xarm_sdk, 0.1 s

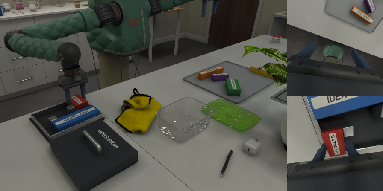R 522 -770 48, 0 0 -100, -9 -100 0, 57. L 634 97 306, 0 0 -100, 0 -100 0, 110. Base. Camera 1334 -1222 573, -59 64 -50, 73 68 0
right.set_servo_cartesian([522.3, -770.5, 48.3, -179.9, 0.0, -5.0])
right.set_gripper_position(442)
left.set_servo_cartesian([633.8, 96.8, 306.4, -179.9, 0.1, 0.0])
left.set_gripper_position(850)
base.move(0.0, 0.0, 0.0)

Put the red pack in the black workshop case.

right.set_servo_cartesian([522.5, -770.4, 45.5, -179.9, 0.0, -5.0])
right.set_gripper_position(366)
left.set_servo_cartesian([633.8, 96.9, 306.3, -179.9, 0.1, 0.0])
